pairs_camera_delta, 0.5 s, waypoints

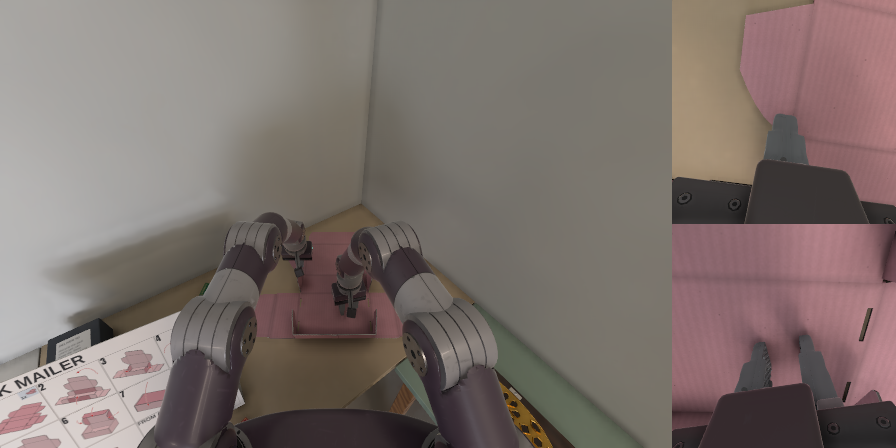R 38 270 886, 0 73 69, 98 -15 16, 29. L -124 136 975, 0 51 86, 100 0 0, 0. Base. Camera 823, 0 -72 -69

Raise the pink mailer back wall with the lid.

R: position x=+0 y=+5 z=+8 rotation rx=+0.2 ry=-0.1 rz=+0.0 grip=+1 | L: position x=+0 y=+9 z=-28 rotation rx=-0.1 ry=+0.0 rz=+0.0 | base forward=+0 left=+0 turn_left=+0.0
